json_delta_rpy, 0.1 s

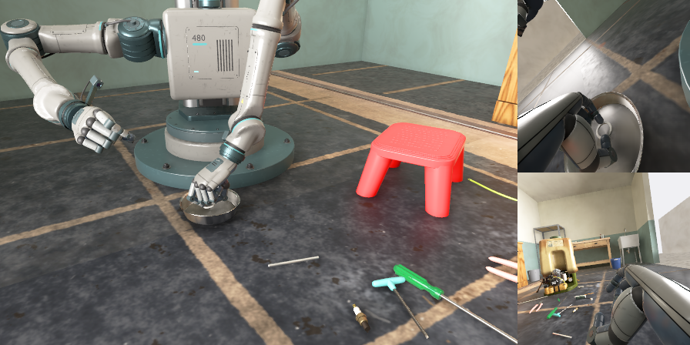R 498 -186 246, 23 83 -51, 90 1 43, 20, tips 17 20 105, 17 75 105, 6 36 87, -8 31 78, -18 33 70. L 393 -43 22, 1 1 -100, -40 92 0, 5, tips 16 -29 104, 18 -66 106, 7 -33 70, -8 -29 64, -17 -31 56. Camera 1231 -62 505, -89 15 -42, 17 99 0

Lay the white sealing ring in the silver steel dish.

{"left": {"position": {"x": 0.2, "y": -0.1, "z": -3.2}, "grip": 0.00}}
